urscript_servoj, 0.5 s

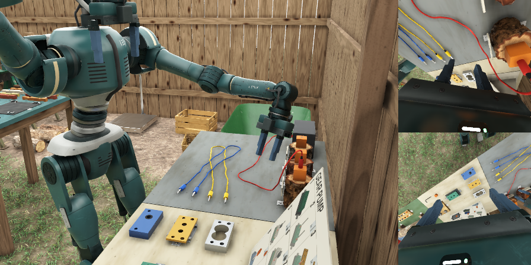R joints 142 44 -106 101 -50 104 -123, 372 -198 501, 0 0 -100, 0 100 0, 110. L joints 69 13 -43 32 -114 95 83, 616 178 154, -11 -35 -93, 95 -31 0, 47. Torso joints 468. Base. Camera 1039 -828 626, -53 78 -35, 83 56 -1
servoj([2.4777, 0.7690, -1.8556, 1.7665, -0.8745, 1.8090, -2.1534]) # right
rq_move(0) # right
servoj([1.2063, 0.2292, -0.7471, 0.5632, -1.9947, 1.6639, 1.4481]) # left
rq_move(147) # left
set_torso([0.468])
set_base([0.000, 0.000, 0.0000])

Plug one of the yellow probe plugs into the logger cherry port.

servoj([1.1743, 0.2434, -0.9423, 0.7912, -2.0954, 1.7050, 1.0781]) # left
set_base([0.000, 0.000, -0.0003])
